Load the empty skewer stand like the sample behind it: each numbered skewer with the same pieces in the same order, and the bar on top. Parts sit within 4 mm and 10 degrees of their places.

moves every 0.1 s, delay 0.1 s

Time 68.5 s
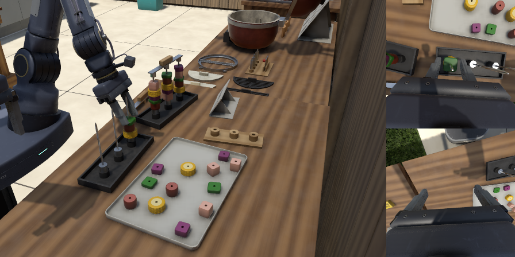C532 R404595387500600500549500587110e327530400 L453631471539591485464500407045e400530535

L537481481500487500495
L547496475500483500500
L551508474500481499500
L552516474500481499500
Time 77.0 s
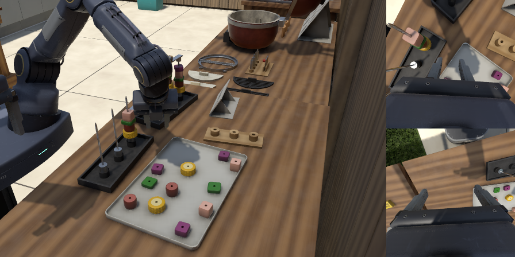C532 R404595386500600500549500587110e327530400 L473631461492591542598500518042e429550492

L498514470500447500500
L497515468500447499500
L497515473500456499500
L497514479499468500500
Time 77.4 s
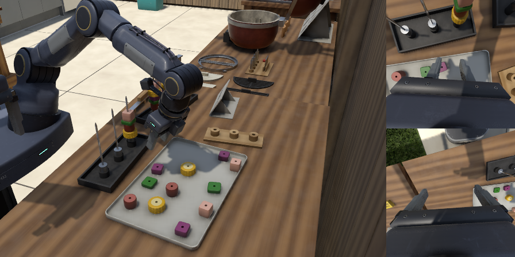C532 R404595386500600500549500587110e327530400 L473638448465590524555500583042e437563484

L498510488499480500500
L499504496
hold
hold
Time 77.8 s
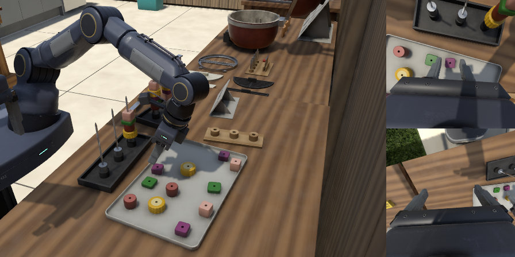C532 R404595386500600500549500587110e327530400 L472642442459590511526500597042e438566484

L500513501500498500500
L500525501500495500500
L500526501
L500517501500499499485
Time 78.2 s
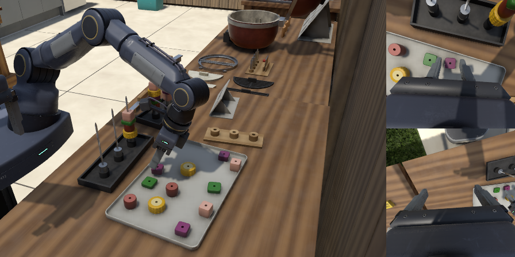C532 R404595386500600500549500587110e327530400 L472646442459591510523500597042e440568484

L499509501
L499504501
hold
hold
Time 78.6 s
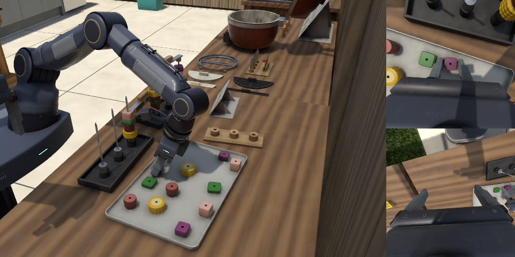C532 R404595386500600500549500587110e327530400 L472653442459591509521500598030e440570483

hold
hold
L498486503500506500500
L496472507500515500500
L492463513500530500500
